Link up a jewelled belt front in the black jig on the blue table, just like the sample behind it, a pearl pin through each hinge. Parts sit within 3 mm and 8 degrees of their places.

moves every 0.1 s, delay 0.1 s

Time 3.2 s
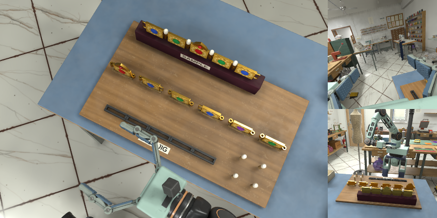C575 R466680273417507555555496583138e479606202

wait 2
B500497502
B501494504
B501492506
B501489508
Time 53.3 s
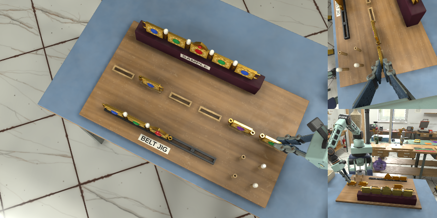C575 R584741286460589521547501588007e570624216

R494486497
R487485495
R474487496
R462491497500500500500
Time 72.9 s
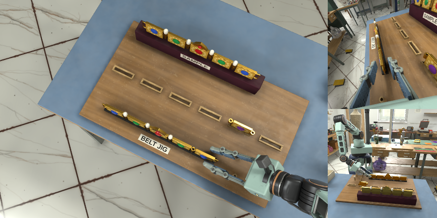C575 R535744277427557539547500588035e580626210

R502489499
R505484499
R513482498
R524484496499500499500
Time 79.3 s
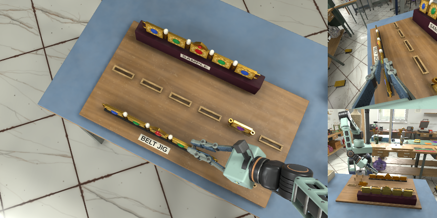C575 R522736283430561537547500588011e570618212

R500507501
R500504500
hold
hold
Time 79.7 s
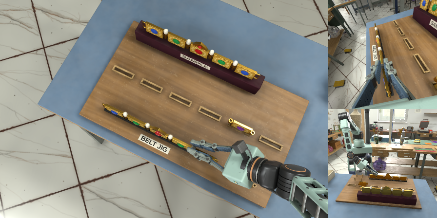C575 R522739284430560537547500588011e571620213

R500501499500500500524
hold
hold
hold
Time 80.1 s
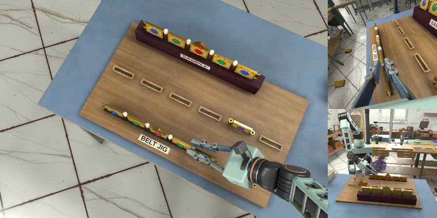C575 R522739283430560538547500588021e571620213

hold
hold
R500499501500500500506
R500495500
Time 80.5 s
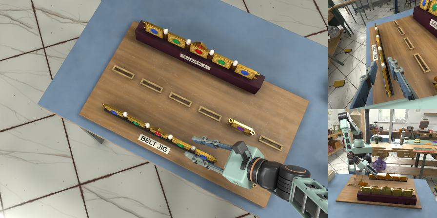C575 R522739284430560538547500588035e571620213

R500489500500500500510
R499479498
R499470495500500500506
R498462486
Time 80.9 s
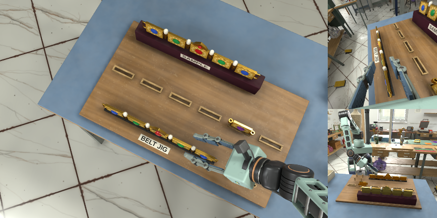C575 R522732283430560538547500588049e569617211

R496459477500500500507
R495461469
R495467466
R495473467499499500500
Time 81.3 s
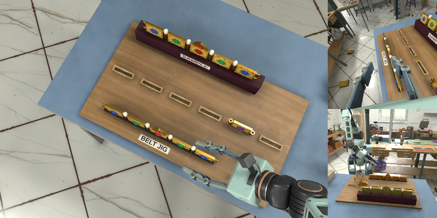C575 R520715272430561538548499588059e563602198

R495480470
R496488479
R498493487
R499497494
